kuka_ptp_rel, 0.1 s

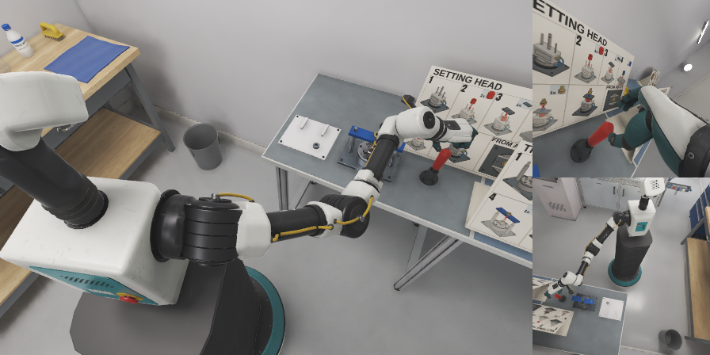R joints 32 47 58 -8 -62 58, 473 -752 191, 11 -33 -94, 29 -89 35, 54, tips 15 12 124, 23 81 126, 6 82 126, -10 40 66, -22 39 59. Torso joints 423. Base. Camera -174 -346 928, 53 15 -83, 15 -99 -8

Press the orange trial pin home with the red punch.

PTP_REL {A1 -0.31, A2 -0.39, A3 -0.74, A4 -0.49, A5 0.89, A6 0.59}
GRIP(54.6)
